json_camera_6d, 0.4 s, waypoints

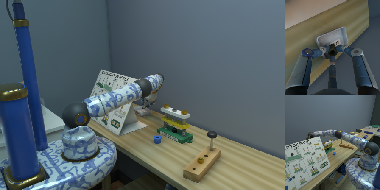R 20 70 1646, -30 66 69, 37 -59 72, 19, tips 0 -18 146, 17 9 146, -14 8 147. Base. Camera 612, -3 -96 -29
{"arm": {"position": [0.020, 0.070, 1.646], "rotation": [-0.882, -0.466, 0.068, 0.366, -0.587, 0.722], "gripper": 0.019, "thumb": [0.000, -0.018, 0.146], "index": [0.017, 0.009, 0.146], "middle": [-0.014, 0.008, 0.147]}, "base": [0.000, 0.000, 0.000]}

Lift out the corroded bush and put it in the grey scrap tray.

{"arm": {"position": [0.012, 0.078, 1.662], "rotation": [-0.906, -0.423, 0.014, 0.303, -0.625, 0.720], "gripper": 0.005, "thumb": [0.001, -0.007, 0.141], "index": [0.003, 0.000, 0.138], "middle": [-0.004, 0.002, 0.142]}, "base": [0.000, 0.000, 0.000]}
